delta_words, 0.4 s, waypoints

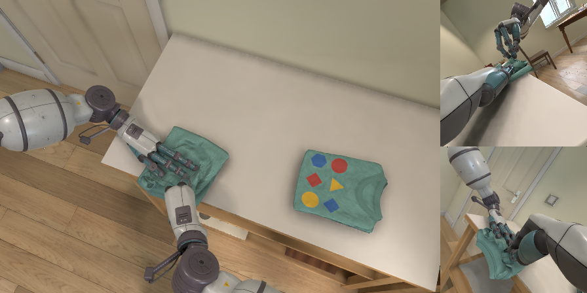R -152 912 258, -8 88 47, -15 -48 87, 0, tips 20 50 153, 30 59 154, 5 61 155. L -230 1018 389, 36 91 -22, -78 42 46, 34, tips 66 -130 92, 38 -178 119, 6 -190 126. Base. Camera 1743, -5 92 40, 100 6 0

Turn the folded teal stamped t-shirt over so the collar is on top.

R right 6 down 8 near 11 tipaway 15 ccw 4 tipleft 3t506533485i498479490m502488493 L down 1 tipaway 0 close 1t501500499i500500500m499501501 B500500500
